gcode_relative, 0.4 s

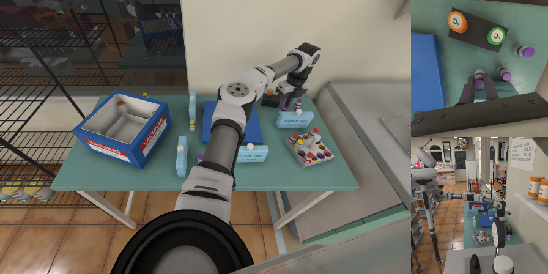R 714 -506 71, -1 0 -100, 2 -100 0, 21. Base. Head -16 52. Camera 243 -20 598, 59 -17 -79, -27 -96 0

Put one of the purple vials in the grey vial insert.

G91 G1 X-1.3 Y0.6 Z69.8 A0.0 B0.0 C0.0 S12.6
